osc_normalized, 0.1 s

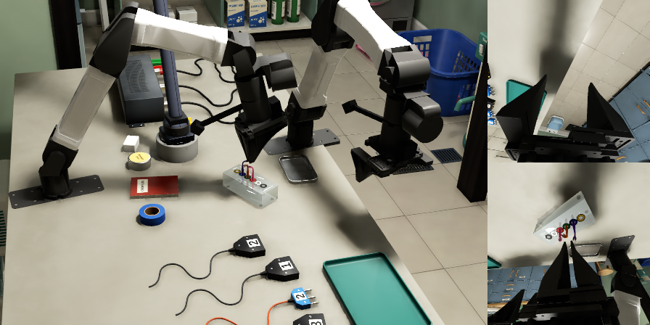R 215 96 88, 0 27 -96, -100 1 0, 8. L 398 293 112, 0 -2 -100, -6 100 -2, 75. Camera 1411 -442 889, -78 34 -53, 39 92 2

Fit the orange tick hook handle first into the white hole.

[-0.006, -0.012, 0.008, -0.013, 0.006, -0.007, 0.77, 0.000, 0.000, 0.000, 0.000, 0.000, 0.000, -1.00]
